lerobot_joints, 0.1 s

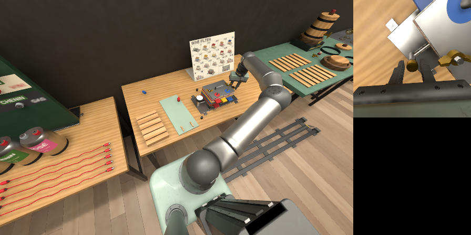R joints -99 -72 -112 62 -64 80 9, 442 -543 70, 2 -2 -100, 56 83 0, 33. Torso joints 498. Base. Camera -3 121 677, 51 -23 -83, -41 -91 0
{"j1.pos": -98.6, "j2.pos": -71.9, "j3.pos": -111.5, "j4.pos": 61.7, "j5.pos": -64.0, "j6.pos": 79.6, "j7.pos": 9.1, "grip.pos": 30, "t1.pos": 498.2, "forward.pos": 0.0, "left.pos": 0.0, "turn_left.pos": 0.0}

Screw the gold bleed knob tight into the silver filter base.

{"j1.pos": -98.1, "j2.pos": -73.5, "j3.pos": -108.7, "j4.pos": 61.2, "j5.pos": -66.2, "j6.pos": 81.1, "j7.pos": -18.2, "grip.pos": 30, "t1.pos": 498.2, "forward.pos": 0.0, "left.pos": 0.1, "turn_left.pos": 0.0}
